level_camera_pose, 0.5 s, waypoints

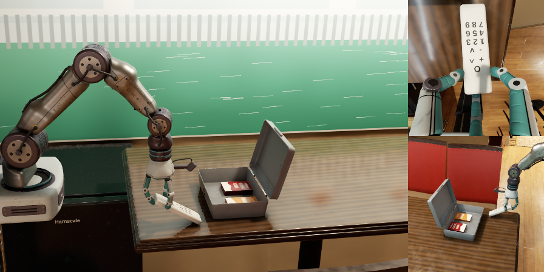R -99 730 1427, 1 100 0, -36 0 -93, 40, tips 0 -28 123, 28 16 125, -17 10 124. Camera 1830, 1 35 94, 100 -3 0
R475682607501600500464500407040t500500500i500500500m500500500

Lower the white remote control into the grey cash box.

R475673608502600500477500403025t500498501i489493497m501500499
